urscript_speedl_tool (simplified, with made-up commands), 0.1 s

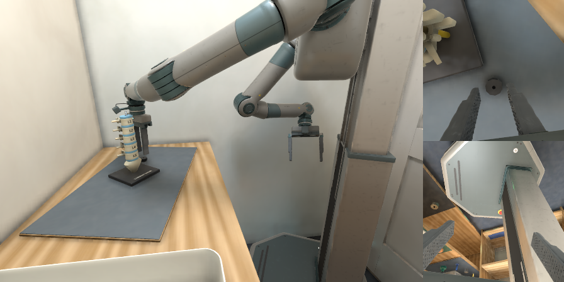R 463 425 982, -10 85 -52, 92 -12 -37, 128. L -317 330 890, 0 100 0, -77 0 64, 45. Base. Camera 1192, -1 31 95, 100 2 0

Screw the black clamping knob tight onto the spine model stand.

right: speedl(in_tool([0.000, 0.000, 0.000, 0.00, 0.00, 0.00]), a=5)
right: rq_move(0)
left: speedl(in_tool([-0.003, 0.001, 0.062, 0.00, 0.00, 0.00]), a=5)
left: rq_move(166)
set_base([0.000, 0.000, 0.00])
